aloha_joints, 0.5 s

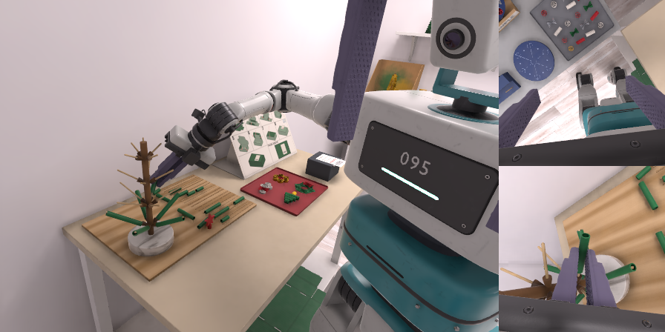R joints 118 98 -122 129 -134 70 -44, 446 -491 175, 58 -33 -75, -79 -1 -61, 11. L joints 158 22 -118 82 150 -104 52, 353 122 502, 0 0 -100, 0 -100 0, 128. Torso joints 376. Base. Camera 544 249 581, -41 -80 -43, -91 42 8
[2.765, 0.381, -2.063, 1.436, 2.614, -1.819, 0.902, 1.00, 2.051, 1.706, -2.135, 2.251, -2.347, 1.228, -0.773, 0.09, 0.376, 0.000, 0.000, 0.000]

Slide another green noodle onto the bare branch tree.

[2.765, 0.381, -2.063, 1.436, 2.615, -1.819, 0.902, 1.00, 2.039, 1.685, -2.148, 2.258, -2.364, 1.216, -0.728, 0.17, 0.376, 0.000, 0.000, 0.000]
